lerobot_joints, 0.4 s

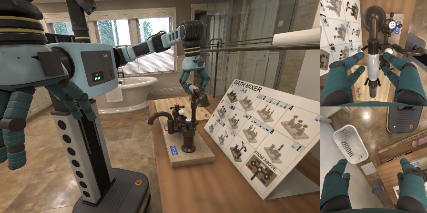R joints -36 85 63 116 -82 115 114, 345 -429 304, 0 0 -100, 0 100 0, 112, tips 19 -66 131, 19 66 131, -19 66 131, -19 -66 131. L joints 104 12 -96 69 100 -91 81, 542 25 260, 7 2 -100, -91 -40 -7, 40, tips 19 28 131, 19 -28 131, -19 -28 131, -19 28 131. Torso joints 650. Base. Camera 586 -578 416, -30 89 -36, 95 29 -7
{"right_j1.pos": -36.3, "right_j2.pos": 84.9, "right_j3.pos": 62.8, "right_j4.pos": 115.8, "right_j5.pos": -81.8, "right_j6.pos": 115.5, "right_j7.pos": 113.6, "right_grip.pos": 100, "right_thumb_x.pos": 18.6, "right_thumb_y.pos": -65.8, "right_thumb_z.pos": 131.2, "right_index_x.pos": 18.6, "right_index_y.pos": 65.7, "right_index_z.pos": 131.2, "right_middle_x.pos": -18.6, "right_middle_y.pos": 65.7, "right_middle_z.pos": 131.2, "right_ring_x.pos": -18.6, "right_ring_y.pos": -65.7, "right_ring_z.pos": 131.2, "left_j1.pos": 104.0, "left_j2.pos": 11.5, "left_j3.pos": -95.6, "left_j4.pos": 69.1, "left_j5.pos": 99.9, "left_j6.pos": -90.8, "left_j7.pos": 80.9, "left_grip.pos": 35, "left_thumb_x.pos": 18.8, "left_thumb_y.pos": 27.7, "left_thumb_z.pos": 130.8, "left_index_x.pos": 18.6, "left_index_y.pos": -28.1, "left_index_z.pos": 131.1, "left_middle_x.pos": -18.6, "left_middle_y.pos": -28.4, "left_middle_z.pos": 131.5, "left_ring_x.pos": -18.6, "left_ring_y.pos": 28.2, "left_ring_z.pos": 131.4, "t1.pos": 650.2, "forward.pos": 0.0, "left.pos": 0.0, "turn_left.pos": 0.0}

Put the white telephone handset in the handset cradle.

{"right_j1.pos": -36.2, "right_j2.pos": 84.9, "right_j3.pos": 62.8, "right_j4.pos": 115.8, "right_j5.pos": -81.7, "right_j6.pos": 115.5, "right_j7.pos": 113.7, "right_grip.pos": 100, "right_thumb_x.pos": 18.6, "right_thumb_y.pos": -65.8, "right_thumb_z.pos": 131.2, "right_index_x.pos": 18.6, "right_index_y.pos": 65.7, "right_index_z.pos": 131.2, "right_middle_x.pos": -18.6, "right_middle_y.pos": 65.7, "right_middle_z.pos": 131.2, "right_ring_x.pos": -18.6, "right_ring_y.pos": -65.7, "right_ring_z.pos": 131.2, "left_j1.pos": 107.6, "left_j2.pos": 16.2, "left_j3.pos": -93.8, "left_j4.pos": 72.5, "left_j5.pos": 102.0, "left_j6.pos": -94.5, "left_j7.pos": 80.1, "left_grip.pos": 40, "left_thumb_x.pos": 18.8, "left_thumb_y.pos": 30.7, "left_thumb_z.pos": 130.8, "left_index_x.pos": 18.6, "left_index_y.pos": -30.1, "left_index_z.pos": 131.1, "left_middle_x.pos": -18.6, "left_middle_y.pos": -30.4, "left_middle_z.pos": 131.5, "left_ring_x.pos": -18.6, "left_ring_y.pos": 30.2, "left_ring_z.pos": 131.4, "t1.pos": 649.8, "forward.pos": 0.0, "left.pos": -0.1, "turn_left.pos": 0.0}
